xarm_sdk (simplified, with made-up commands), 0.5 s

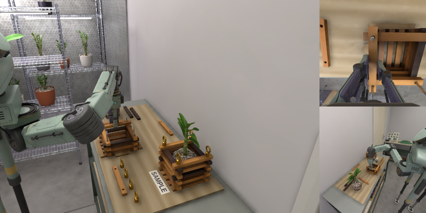R 589 57 927, 0 0 -100, 0 -100 0, 17. Base. Camera 396 -921 1454, 37 84 -41, 92 -39 2
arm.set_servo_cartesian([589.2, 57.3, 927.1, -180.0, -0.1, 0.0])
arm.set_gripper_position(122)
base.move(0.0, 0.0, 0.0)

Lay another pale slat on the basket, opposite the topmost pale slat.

arm.set_servo_cartesian([589.3, 57.3, 928.0, -180.0, -0.1, 0.0])
arm.set_gripper_position(215)
